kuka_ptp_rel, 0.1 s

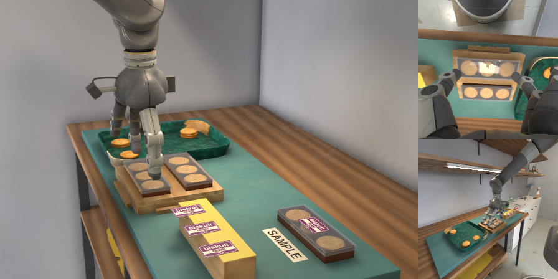R joints 9 12 17 117 -20 60 -93, 506 50 99, 0 0 -100, 4 100 0, 112, tips 0 -72 176, 30 124 157, 0 63 178, -30 125 157. Torso joints 682. Base. Camera 225 -897 467, 38 86 -33, 91 -40 0

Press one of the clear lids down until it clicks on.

PTP_REL {A1 -0.03, A2 0.20, A3 -0.02, A4 0.00, A5 -0.01, A6 -0.23, A7 0.14}
GRIP(101.9)
SET_thumb({thumb_x 0.0, thumb_y 3.1, thumb_z -1.0})
